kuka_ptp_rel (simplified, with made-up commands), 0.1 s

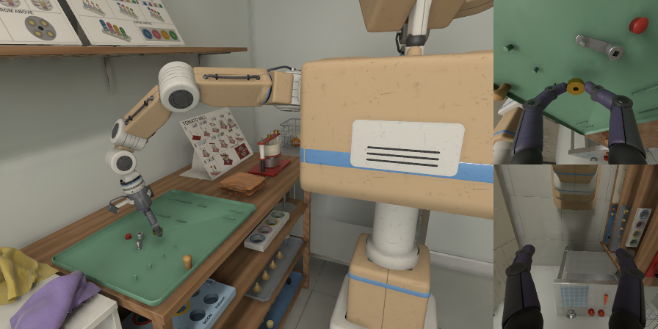R joints 140 -10 -100 90 -68 49 106, 282 14 329, 0 0 -100, 0 100 0, 126, tips 0 -74 146, 0 74 147. L joints 76 141 -135 68 -42 44 -97, -200 621 54, 22 -14 -96, 52 85 0, 24, tips 0 21 146, 0 -20 146. Torso joints 545. Base. Camera -770 -8 518, 83 46 -33, 47 -88 -5

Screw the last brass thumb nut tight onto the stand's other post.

L: PTP_REL {A1 -1.93, A2 -0.03, A3 3.96, A4 2.74, A5 -1.21, A6 -0.59, A7 3.08}
L: GRIP(8.6)
L: SET_thumb({thumb_x 0.0, thumb_y 1.0, thumb_z 1.0})
